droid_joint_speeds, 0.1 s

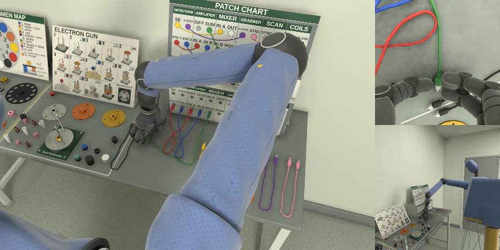R joints 99 15 -119 102 -54 -2 30, 735 73 874, 10 14 -99, -82 57 0, 13, tips 0 -19 159, 15 17 160, -15 17 160. Torso joints 752. Base. Camera 24 -310 1843, 63 19 -75, 29 -96 0

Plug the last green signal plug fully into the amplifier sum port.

[-0.08, -0.02, -0.03, -0.06, 0.04, -0.05, -0.05, 0.91, 0.000, 0.000, 0.000, 0.000, 0.000, 0.000, 0.000, 0.000, 0.000, 0.000, 0.000, 0.000, 0.00]
